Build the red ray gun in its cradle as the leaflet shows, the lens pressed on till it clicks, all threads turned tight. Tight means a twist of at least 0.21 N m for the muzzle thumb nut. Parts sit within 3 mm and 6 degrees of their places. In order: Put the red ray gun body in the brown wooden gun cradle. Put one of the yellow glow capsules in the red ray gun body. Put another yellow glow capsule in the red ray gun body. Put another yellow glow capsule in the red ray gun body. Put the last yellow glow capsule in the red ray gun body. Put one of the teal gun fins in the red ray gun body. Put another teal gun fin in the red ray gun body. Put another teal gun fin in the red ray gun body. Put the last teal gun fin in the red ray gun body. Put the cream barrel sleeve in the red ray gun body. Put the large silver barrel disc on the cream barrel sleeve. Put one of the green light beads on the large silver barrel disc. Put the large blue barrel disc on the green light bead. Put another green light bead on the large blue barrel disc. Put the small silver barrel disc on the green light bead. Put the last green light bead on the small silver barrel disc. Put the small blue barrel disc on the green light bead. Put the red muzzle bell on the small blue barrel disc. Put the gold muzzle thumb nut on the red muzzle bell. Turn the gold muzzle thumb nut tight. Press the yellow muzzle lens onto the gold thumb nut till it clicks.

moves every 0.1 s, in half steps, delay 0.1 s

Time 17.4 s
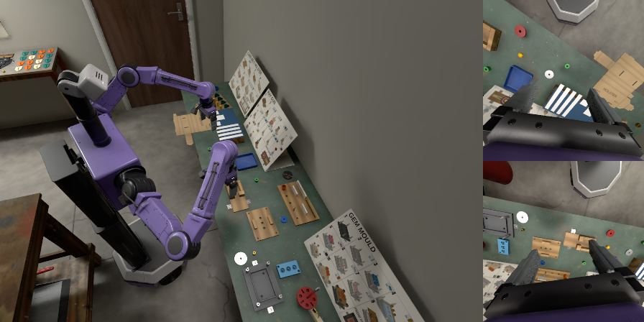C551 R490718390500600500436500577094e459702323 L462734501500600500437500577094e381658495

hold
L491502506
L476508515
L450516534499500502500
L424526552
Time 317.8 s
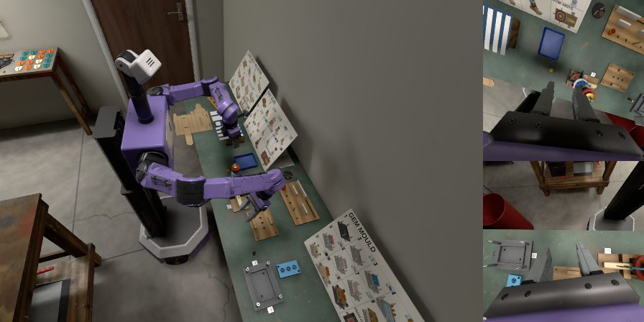C551 R511743371451582472451500587049e465669355 L498720457516599507545499411037e466691527

L488494629513498480500e458488612
L488498632513500480500e447484611
L486498631513500480500e441496609
L486498631512500482500e436512602
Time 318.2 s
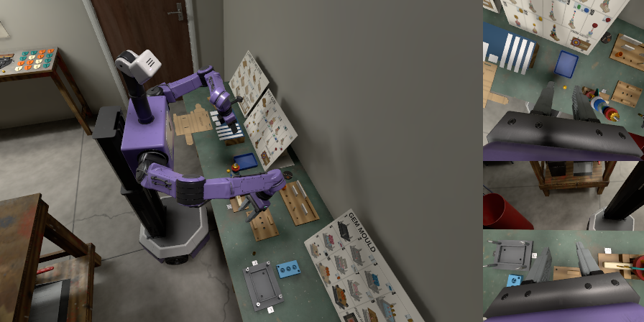C551 R511743371451582472451500587049e465669355 L496719484531594515545499411037e456690553

L486498628512500482500e431524598
L488498629513500480500e425534594
L488498629512498479500
L487498626512498479500
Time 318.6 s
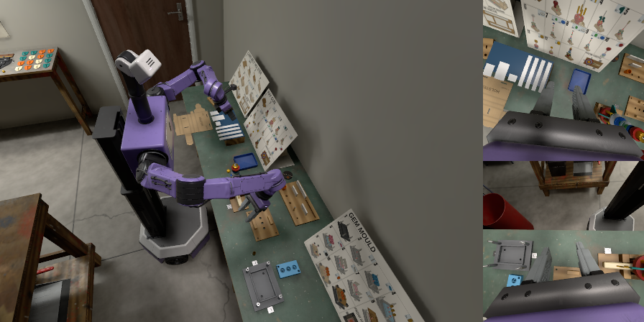C551 R511743371451582472451500587049e465669355 L494718505542589520545499411037e446694567

L487498616512498482500
L491500578
L495500535506500494500
L500500507
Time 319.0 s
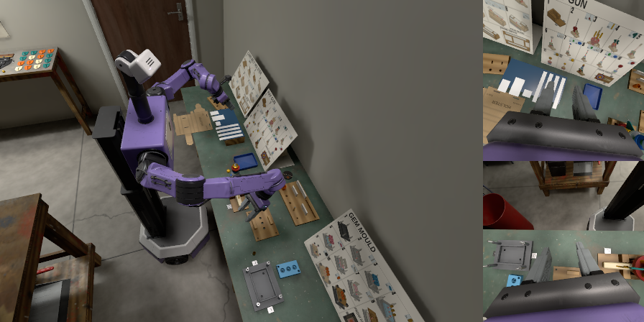C551 R510743372451582472451500587049e465669355 L492718523550583525546499411037e431700580

hold
hold
hold
hold
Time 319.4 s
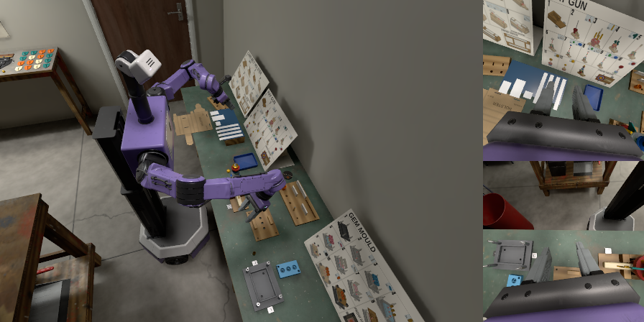C551 R511743371451582472451500587049e465669355 L492718523551582526546500411037e430701580

R504502519502502497487
R508508542503504495500
R516514576506506492500
R523518605506508487500e530502542
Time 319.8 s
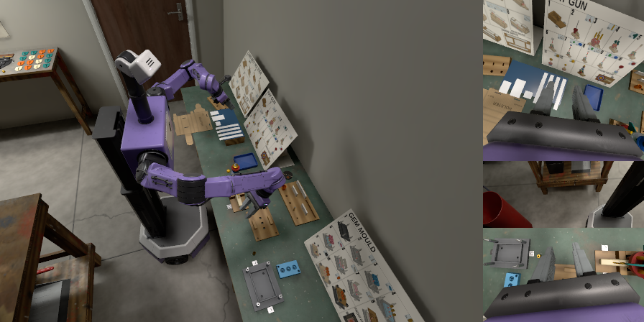C551 R512744378453584474453500588036e467669358 L492718523551582526546500411037e430701580

R527522624507510486500e534506550
R527524632508510484500e535508555
R528524630508510484500e533506561 L500500500
R526522629510510482500e532508563
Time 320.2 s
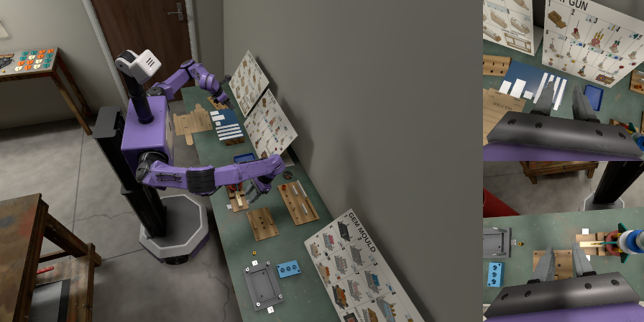C551 R517748398458589480457501590036e472670366 L492718523550582526546500411037e430701580

R528522630510510482500e530510566
R527522632510512482500e528512570
R527522632508512484500e526514576
R526524629508510484500e522518578
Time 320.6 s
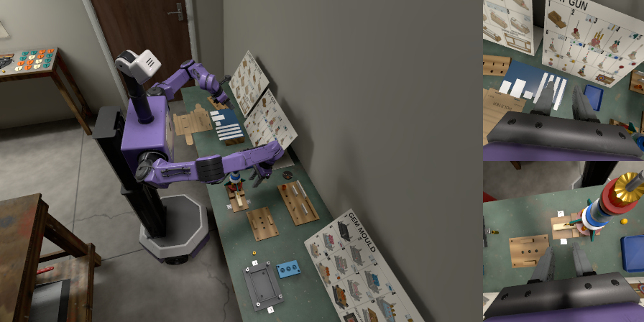C551 R523753425468594487464501593036e480672382 L492718523550582526546500411037e430701580

R524526625507510483500e518520577
R516528619508510481500e512516571
R491536603508510481500e504506548
R461548582508510481500e498494528
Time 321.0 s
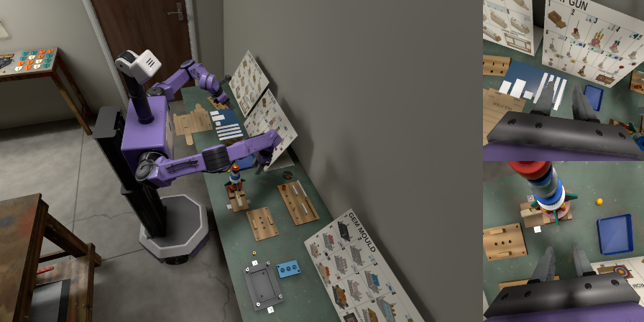C551 R526757445476597492469501595036e482675394 L492718523550582526546500411037e430701580

R431560559505510482500e492482509
R412566544505510482500
R403570536505510482500
R402570535507510483500
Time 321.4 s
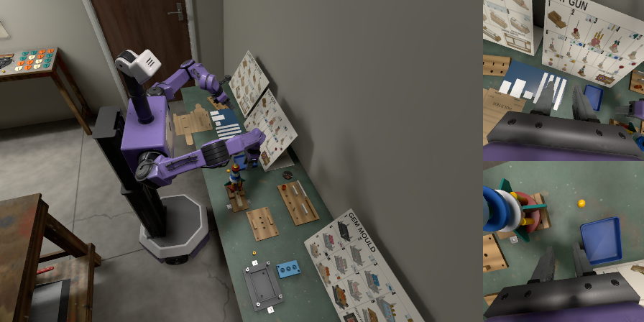C551 R513769456486599496476501597036e481673398 L492718523550582526546500411037e430701580

R402568535506510485500
R404566534506510485500e479480556
R423554528503508488500e481486557
R446538519504506491500e483492546
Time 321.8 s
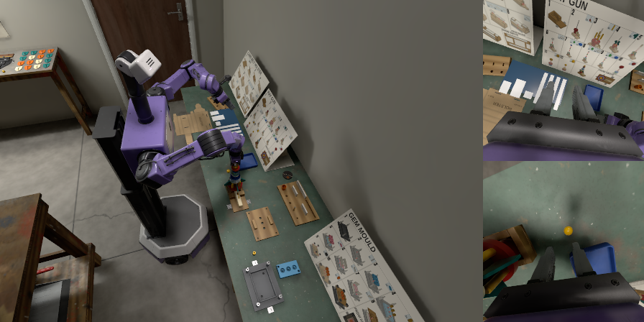C551 R495782463497600499482500598036e478668406 L492718523550582526546500411037e430701580

R472520510e489494527
Re496498509
R500500500500500500500
hold
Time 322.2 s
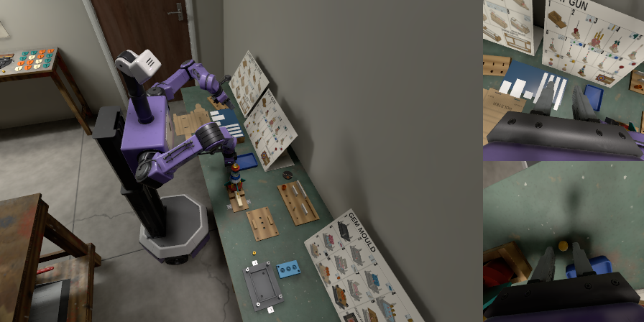C551 R490785465500600500484500599036e475667412 L492718523550582526546500411037e430701580

hold
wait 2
R500512500
R498522499
R498530499
